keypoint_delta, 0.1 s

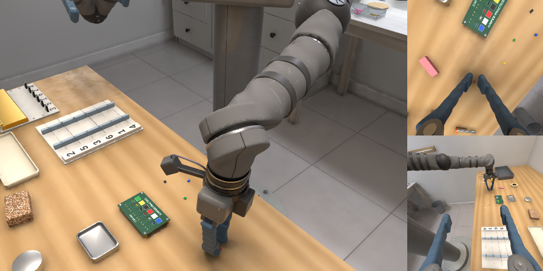R -238 270 847, 66 46 -60, -68 1 -73, 124. L 17 548 407, -9 99 5, 49 0 87, 14. Camera 568, 0 61 80, 100 1 0

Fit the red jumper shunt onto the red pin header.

R500500500 L499505500500500500499500500
